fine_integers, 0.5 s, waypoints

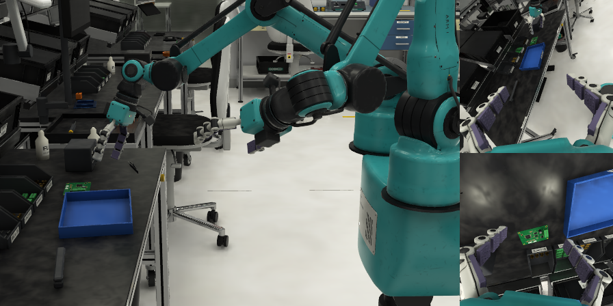R 760 -346 86, 35 16 -92, 24 94 26, 113. L 440 180 276, 56 -64 -53, -82 -48 -30, 116. Camera 450 1468 643, -2 -96 -29, -100 2 0
76049,-34604,8628,4062,27664,3075,11300,43952,18043,27632,21091,-14452,13814,11600

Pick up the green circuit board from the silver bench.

81817,-34287,3178,-1554,26657,363,11300,43942,18062,27603,21077,-14451,13824,11599
